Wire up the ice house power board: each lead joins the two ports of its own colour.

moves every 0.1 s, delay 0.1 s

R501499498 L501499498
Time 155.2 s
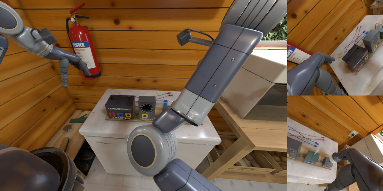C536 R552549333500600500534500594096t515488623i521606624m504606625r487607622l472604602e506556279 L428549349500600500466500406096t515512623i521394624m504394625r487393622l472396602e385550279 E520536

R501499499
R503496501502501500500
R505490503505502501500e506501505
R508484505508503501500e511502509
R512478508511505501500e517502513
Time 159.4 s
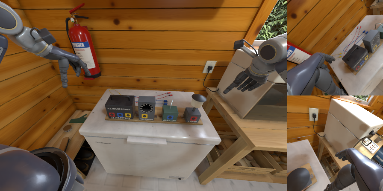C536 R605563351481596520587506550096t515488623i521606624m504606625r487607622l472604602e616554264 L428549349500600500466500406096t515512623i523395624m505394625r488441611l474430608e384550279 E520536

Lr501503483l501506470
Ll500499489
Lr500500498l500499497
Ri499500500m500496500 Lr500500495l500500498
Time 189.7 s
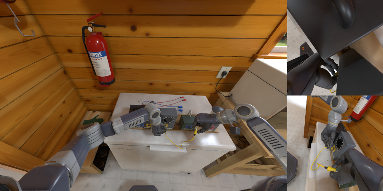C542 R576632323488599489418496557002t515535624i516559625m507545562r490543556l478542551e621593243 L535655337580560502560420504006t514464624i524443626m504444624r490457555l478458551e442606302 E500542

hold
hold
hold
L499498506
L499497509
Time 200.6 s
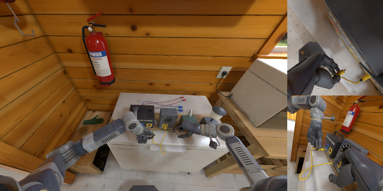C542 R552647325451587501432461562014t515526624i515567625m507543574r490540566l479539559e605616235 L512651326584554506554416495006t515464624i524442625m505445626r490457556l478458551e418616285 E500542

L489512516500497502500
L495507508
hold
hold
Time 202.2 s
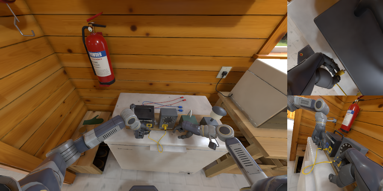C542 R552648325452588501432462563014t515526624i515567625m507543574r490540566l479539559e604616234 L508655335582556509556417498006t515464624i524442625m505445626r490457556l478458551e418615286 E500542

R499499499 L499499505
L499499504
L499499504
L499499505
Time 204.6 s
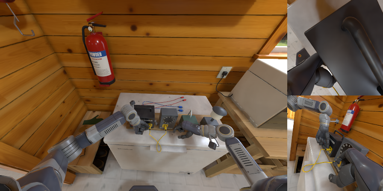C542 R552648325452588501432462563014t515526624i515567625m507543574r490540566l479539559e605616234 L507655340582556510557418497000t517459623i523447624m507446625r490459562l478460556e419612289 E500542

L503500498500500500500
hold
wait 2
Lt499502500i501497501m500500499r500501501l500500501
Lt499510501i501490501m500493500r500500502l500500502
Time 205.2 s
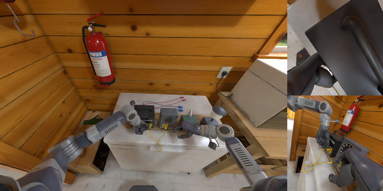C542 R552647325452588501432462563014t515526624i515567625m507543574r490540566l479539559e604616234 L507655341582557510557418498000t516459623i523447624m506445625r490459562l479460556e419612289 E500542

Lt499514502i501487501m500488500r500500502l500501502
Lt499514502m500488501r500500502l500500502
Lt500508500m500493500
Lt500503500i500498500m500498500r500501501l500500501
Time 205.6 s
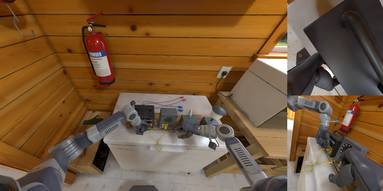C542 R552648325452588501432462563014t515526624i515567625m507543574r490540566l479539559e604616234 L507655340582556510557418497022t515471624i524435625m506435625r490459564l479461559e419613289 E500542

Lr500501501
hold
hold
L503500498498499500500
L505500497496497500500
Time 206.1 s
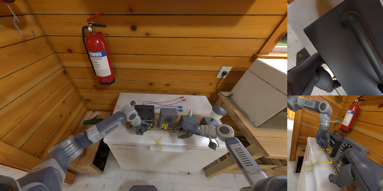C542 R552648325452588501432462563014t515526624i515567625m507543574r490540566l479539559e604616234 L507655340582556510557418498027t515474624i524433625m506433625r490460566l479461560e419613289 E500542

L503500498497498500500
hold
hold
hold
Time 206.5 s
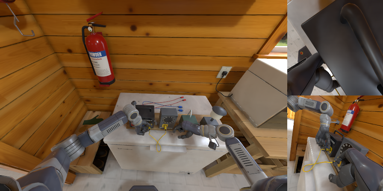C542 R552648325452588501432462563014t515526624i515567625m507543574r490540566l479539559e604616234 L509655340582557509557418502027t515474624i524433625m506433625r490460566l479461560e421612290 E500542

hold
Lt500495500i500503500m500504500
Li500504500m500505500
Lt500495500i500504500m500505500
Lt500496500i500504500m500505500
Lt500496500i500504500m500505500
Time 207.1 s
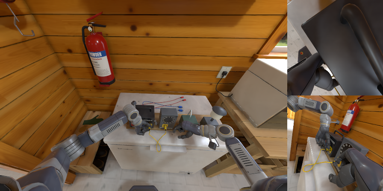C542 R552648325452588501432462563014t515526624i515567625m507543574r490540566l479539559e604616234 L509655340582557509557418502018t515470624i524436625m506437625r490460566l479461560e421612290 E500542

Lt500496500i500505500m500505500
Lt500495500i500499500m500500499
Lt500495500
Lt500494498i499504499m500505498
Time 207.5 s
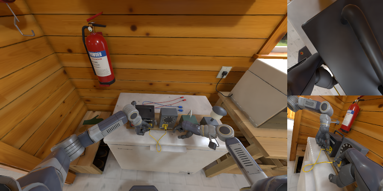C542 R552647325452588501432462563014t515526624i515567625m507543574r490540566l479539559e604616234 L509655340582557509557418502011t515465625i524439626m507441626r490460566l479461560e421612290 E500542

Lt501486494i498511497m499511496r500499498l500500498
Lt503477489i497516495m499516494r500500497l501500497
Lt503474488m499514493r500500497
Lm499513494r500500497l501499497
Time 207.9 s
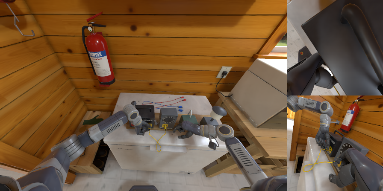C542 R552648325452588501432462563014t515526624i515567625m507543574r490540566l479539559e604616234 L509655340582557509557418502007t515463624i524440625m506443625r490460564l479461558e421612290 E500542

L500499499t502478491i498512496m499511495r500500497
Lt502482493i499511496m499509496r500500497l500500498
Lr500500497l500500498
Lm500510496l500500498
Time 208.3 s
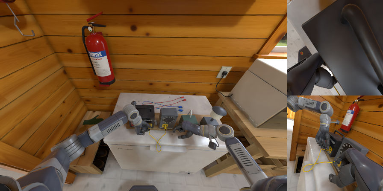C542 R552648325452588501432462563014t515526624i515567625m507543574r490540566l479539559e604616234 L509655340582557509557418502007t515463624i524440626m506443625r490460560l479460555e421612290 E500542

Lr500499497l500499498
L498498502500501499500t502480492l500499498
L497497505500502499500t502477490i497513495m499512494
L497497508t502475489i497514495m498513494r499499499l500499499
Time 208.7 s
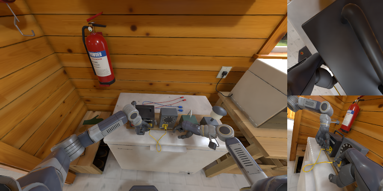C542 R552647325452588501432462563014t515526624i515567625m507543574r490540566l479539559e604616234 L509655340582557508557418502007t516463624i525440626m507443625r491459557l479459552e421612290 E500542

L498497511501499499500t503473488i497515494m498514493
L498497513502498499500r499498499e500495505
L498497513m501514493
hold
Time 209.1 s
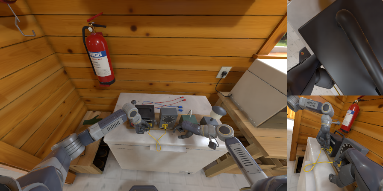C542 R552647326452588501432462563014t515526624i515567625m507543574r490540566l479539559e604616235 L508655342582556507556417502006t513462624i524441625m504443625r490458556l478458551e421611292 E500542

hold
L498497509502499499500
L499498505
L500498502501500500500
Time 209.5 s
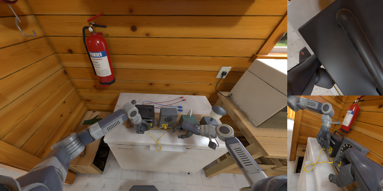C542 R552647326452588501432462563014t515526624i515567625m507543574r490540566l479539559e604616236 L508655342582556506556417502006t514463624i524441625m506443625r490457556l478458551e421611293 E500542

L500499499
L500499500
L499498502
hold
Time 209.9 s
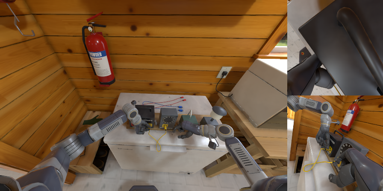C542 R552648325452588501432462563014t515526624i515567625m507543574r490540566l479539559e604616234 L509655340582556506556417502006t515463624i525441625m507443625r490457556l478458551e421612291 E500542

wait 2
Lt502480492i497511496m499511495
Lt501493498i499504499m500504499
Lt500501500i500499500m500499500
Lt500502500i500498500m500498500
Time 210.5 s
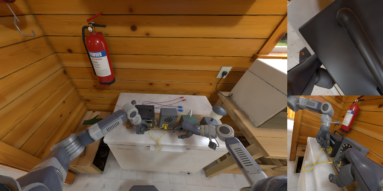C542 R552647325452588501432462563014t515526624i515567625m507543574r490540566l479539559e604616234 L508655340582556506556417502008t515464624i525440626m506442626r490457556l478458551e421612291 E500542

L500499502t500503500i500497500m500497500
Lt500504500i500496500m500496500
Lt500508500i500493499m500491499r500502504l500502504
Li499496500m500492499r500501504l500501503
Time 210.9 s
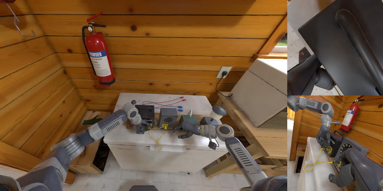C542 R552648325452588501432462563014t515526624i515567625m507543574r490540566l479539559e604616234 L508655341582556507556417502016t514468624i525436626m506437626r490457556l478458551e421612291 E500542

Li499498500m500495499r500502507l501502506
Lt501502500m500499500l501501504
R500498499 L498499499m500502500r500501505l501501504
R503495499 L494496499r500500502
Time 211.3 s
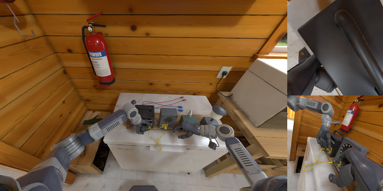C542 R552647325452588501432462563014t515526624i515567625m507543574r490540566l479539559e604616234 L508655341582556507556417501027t515473624i524432625m506431625r490460563l479461557e421612291 E500542

R507492499 L490493498r500500502
R509490499 L489491497l500500501
R511488499 L491491495501501500500
R513485500 L497489489501502500500
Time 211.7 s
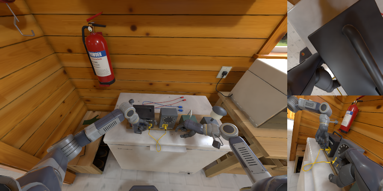C542 R555644325452588501432462563014t515526624i515567625m507543574r490540566l479539559e605615234 L505652340582556507556417501026t515473624i524432625m506433625r490460566l479461559e418611290 E500542

R517481500 L503486483502503501500e496497500
R525474500 L512481478503505501500e500494506
R531468500 L519478476504507502500e505493511
R534465500e517479504 L526476476506508502500e513491516
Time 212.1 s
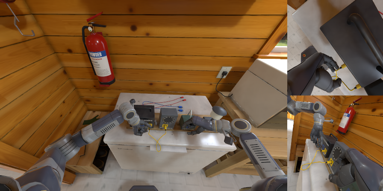C542 R565634326452588501432462563014t515526624i515567625m507543574r490540566l479539559e610611235 L508645333582557504557418495026t515473624i524432625m506433625r490460566l478461560e417610290 E500542

R535463500e517477505 L530475479506509502500e518488520
R535463501e516476506 L534475481506509502500e525485523
R535463501e515476507 L536475482506510502500e530483524
R535463501500501500500e514476508 L537476483507510502500e533481523
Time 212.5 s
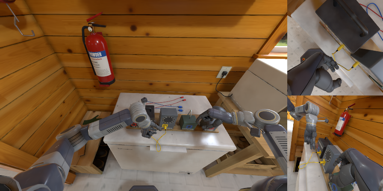C542 R581618326452588502432462563014t515526624i515567625m507543574r490540566l479539559e617601236 L522635324580560498559422479026t515473624i524432625m506433625r490460566l478461560e424605298 E500542

R534463500e513475509 L538476484507510502500e537480521
R534463500e512474511 L540475485507510502500e541478519
R535463500e511473513 L541475486507510502500e543477516
R535463500e510472514 L541476487507510502500e545476511
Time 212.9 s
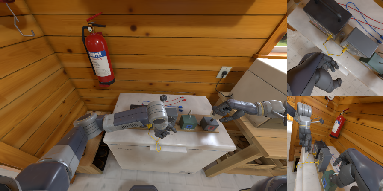C542 R597602327452588502433462563014t515526624i515567625m507543574r490540566l479539559e622590240 L539624317577564493557427462026t515473624i524432625m506433625r490460566l478461560e441596308 E500542

R534464500e508472515 L541477487507510502500e544475507
R530467500e506474516 L537479487506509502500e540477504
R526471500e504476515 L531481489505508502500e534481501
R520477500 L523484491504506501500e526485499
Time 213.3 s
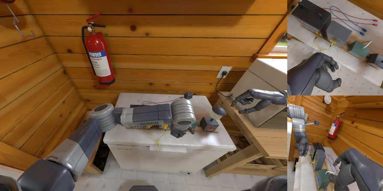C542 R611587327452588502433462563014t515526624i515567625m507543574r490540566l479539559e625578245 L556615312572568488554434448026t515473624i524432625m506433625r490460566l478461560e459585312 E500542

R513483499 L516488492503504500500
R506491499 L508494495
R501496499
hold
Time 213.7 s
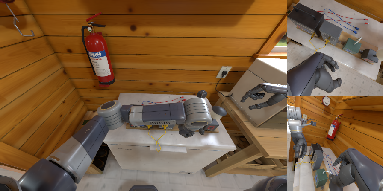C542 R617581328452588502433462563014t515526624i515567625m507543574r490540566l479539559e626571249 L563611309571569487551436443026t515473624i524432625m506433625r490460566l478461560e468580311 E500542

hold
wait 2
R498500498
L498499499
hold
